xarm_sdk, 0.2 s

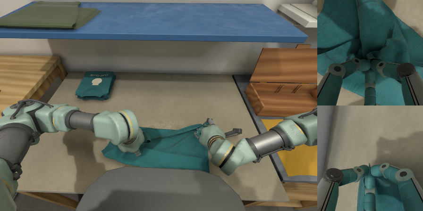R 464 -177 43, 79 0 -61, -60 14 -79, 2, tips 0 -10 144, 8 4 143, -7 4 143. L 373 112 39, 26 0 -97, 83 -50 22, 1, tips 0 9 144, 7 -4 143, -7 -4 143. Base. Head 3 49. Camera 104 4 592, 66 3 -75, 5 -100 0
right.set_servo_cartesian([464.2, -177.4, 43.0, -127.8, 6.2, -94.9])
right.set_gripper_position(12)
right.move_thumb(0.0, -9.6, 144.0)
right.move_index(7.9, 4.0, 142.9)
right.move_middle(-7.5, 4.0, 143.1)
left.set_servo_cartesian([372.8, 112.2, 38.8, 167.0, -7.8, 60.7])
left.set_gripper_position(7)
left.move_thumb(0.0, 9.3, 143.9)
left.move_index(7.3, -3.8, 143.2)
left.move_middle(-7.3, -4.0, 143.2)
base.move(0.0, 0.0, 0.0)
head.move(2.8, 48.6)

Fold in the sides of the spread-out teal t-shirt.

right.set_servo_cartesian([453.5, -176.5, 46.9, -126.2, 6.3, -94.7])
right.set_gripper_position(84)
right.move_thumb(0.0, 9.2, 132.0)
right.move_index(-14.8, -8.9, 125.0)
right.move_middle(16.5, -9.1, 124.1)
left.set_gripper_position(93)
left.move_thumb(0.0, -9.1, 132.0)
left.move_index(-16.9, 9.1, 124.1)
left.move_middle(16.2, 8.9, 125.0)
